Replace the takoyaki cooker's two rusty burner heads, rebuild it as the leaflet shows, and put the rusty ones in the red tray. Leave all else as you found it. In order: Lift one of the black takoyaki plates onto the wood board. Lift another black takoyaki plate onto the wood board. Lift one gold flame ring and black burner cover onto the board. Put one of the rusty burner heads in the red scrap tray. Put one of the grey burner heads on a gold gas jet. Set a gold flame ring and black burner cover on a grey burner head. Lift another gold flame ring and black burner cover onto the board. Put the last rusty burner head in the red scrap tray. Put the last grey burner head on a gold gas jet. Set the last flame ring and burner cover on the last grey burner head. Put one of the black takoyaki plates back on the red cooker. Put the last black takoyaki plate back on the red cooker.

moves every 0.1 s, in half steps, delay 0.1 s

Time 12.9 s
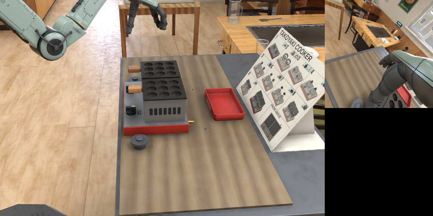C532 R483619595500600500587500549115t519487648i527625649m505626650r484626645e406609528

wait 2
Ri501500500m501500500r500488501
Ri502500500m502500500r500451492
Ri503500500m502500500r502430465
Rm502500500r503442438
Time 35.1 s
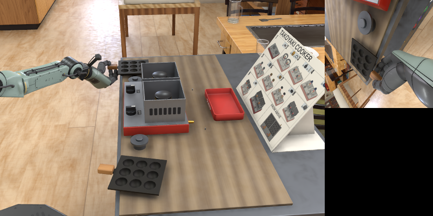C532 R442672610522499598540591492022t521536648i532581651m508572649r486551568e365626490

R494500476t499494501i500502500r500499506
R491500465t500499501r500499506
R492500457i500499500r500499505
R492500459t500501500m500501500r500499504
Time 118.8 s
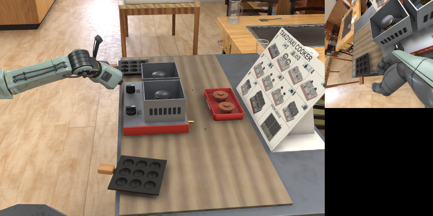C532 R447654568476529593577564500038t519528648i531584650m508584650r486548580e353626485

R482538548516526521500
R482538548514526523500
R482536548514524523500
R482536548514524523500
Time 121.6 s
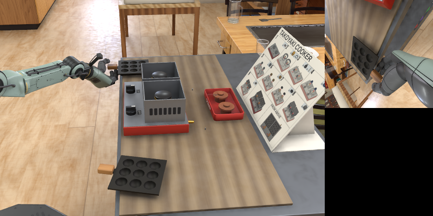C532 R442671611518499598541591493037t519528648i531583650m508584650r486548580e365626491

Rt500510500i500501500m500490500
R500498500t500508500m500495500
Rt500499500i500496499m500501500
Rt501508497i499487498m500497498r500500498
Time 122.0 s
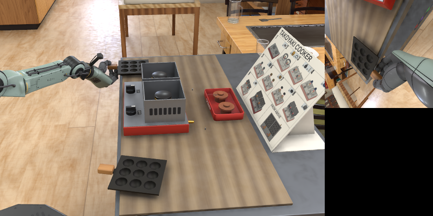C532 R442671611518499598540591493019t519539649i531581650m508572650r486548580e366626491

Rt502519493i498481496m500491496r500500496
Rt503529489i497480494m499487494
Rt503528489r500500496
Rt503529489i497479493m499489495r500500497
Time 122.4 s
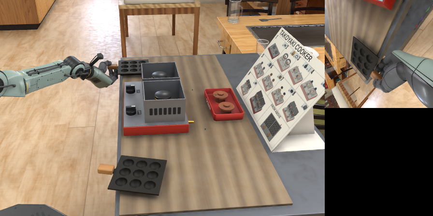C532 R443671611519499598540591493016t520539648i531578651m508569648r486548576e366626491

Rr500500497
Rr500501497
Rr500501497
hold
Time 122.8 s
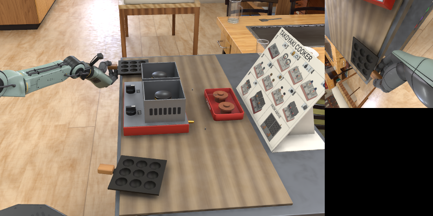C532 R443671611519499598540591493015t520540648i530578651m508568648r486549572e366626491

R500496500t502528489r500501497
hold
R500498500
Rr500502499
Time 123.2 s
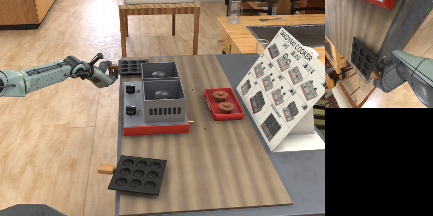C532 R443671611519499598540591493015t520540648i530578651m508569648r486550568e366626491

R500496500
R500492500
R500486500
R500478500
R500472500
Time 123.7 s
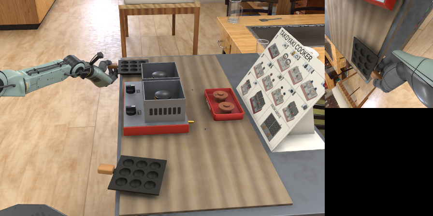C532 R443670611519499598540591493015t520540648i530578651m508568648r486552568e365626491

R500470500
R500474500t499529489m500492496
R500484500
hold
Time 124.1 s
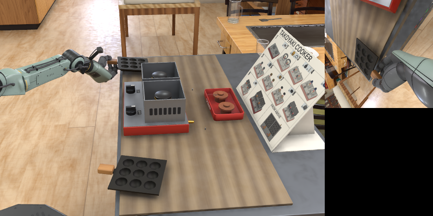C532 R443665611519500598539592493015t522539648i530579651m507567648r486552568e365626490

Rt497529489
R500498500502500496500
hold
R500498500502500496500
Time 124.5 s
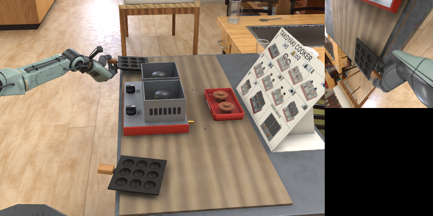C532 R443664611518499598540592493015t522539648i530579651m508568648r486552568e365626490

Rt496528488
hold
R503486490
R510464475
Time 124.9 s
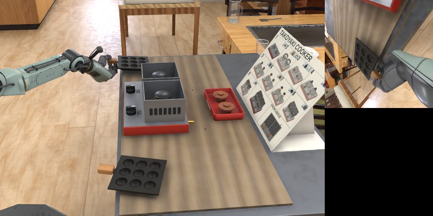C532 R443664611518499598540591494015t522539648i530579651m508568648r486552568e365626490

R518446458
R525436445t495528489
R528430439502502496500
R530428437
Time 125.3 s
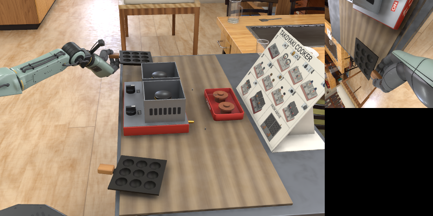C532 R447652601519499598540591493015t521539648i530579651m508568648r486552568e362626486

R530430437
R530432435502502496500
R532438433
R535446426
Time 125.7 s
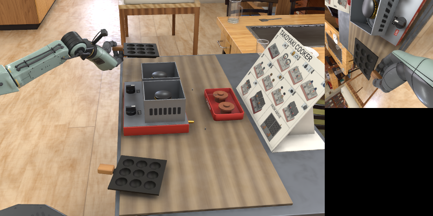C532 R454637586520499598540591493015t521539648i530579651m508568648r486552568e358626484

R537460420502502498500t494528489i499479493
R538472418
R540484416504502496500
R542494412
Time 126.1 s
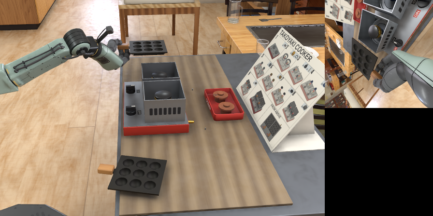C532 R461630571520499598540592492015t520540648i531578651m508569648r486552568e356626486

R542504412502502498500
R542508414
R534516431500502496500
R520526458
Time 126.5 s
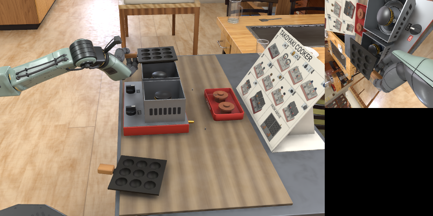C532 R470631551521498598540592493015t519540648i532578651m508569648r486552568e359626489

R508524481
R501512494502502498500
R500502498
hold
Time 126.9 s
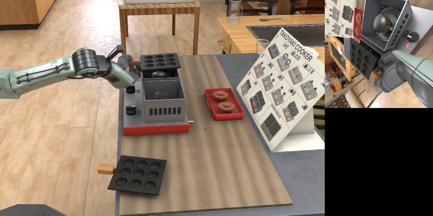C532 R473635545522498597540591493015t519540648i532578651m508569648r486552568e360626489

hold
hold
R500510502501500508500
R500520502504498518500
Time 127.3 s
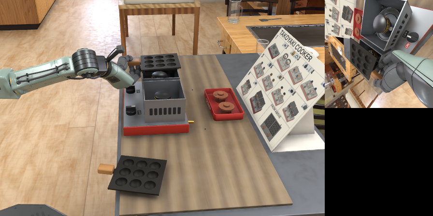C532 R473636545522498597539592493015t519540648i532577651m508569648r486552568e360626489

R500522502505498514500t498527489
R500518500502500504500
R498516500500500500500
R498516500
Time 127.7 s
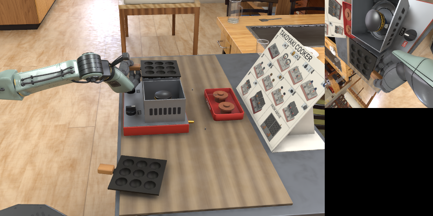C532 R473641546522498598530595495015t518540648i532577651m508569648r486552568e362626489

hold
hold
R500502498500500500500t499521493i497486496m499492497
R500502496t500507498i499495499m500497499
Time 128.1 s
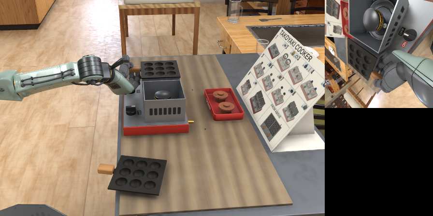C532 R473643546522498598529595496014t518540648i532577650m508570648r486552568e362626489

Rt500499500i500501500m500501500
hold
Ri500501500m500501500
Rt500500499i500501500m500501500
Rt500498500i500503500m500503500
R500500496t500494499i500506499m500508500r500498503
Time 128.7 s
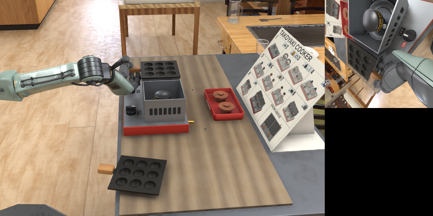C532 R473643545522498598529595496019t518537648i532578651m508571649r486552568e362626489

R497500488t501490500i499507499m500511501r500497507
R494500478t501493501i499504500m500509501r500497508
R491500465i499501500r500499507
R490500457m500502500r500500505
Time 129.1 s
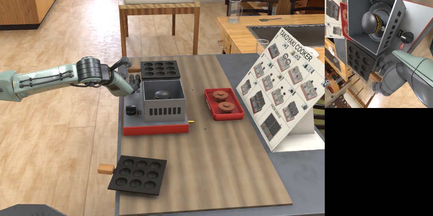C532 R473643543522498598529595496035t519529648i531585650m508581649r486549573e362626489

R490500461i500499500r500500503
R493500469
R496500484
R500502496r500500501
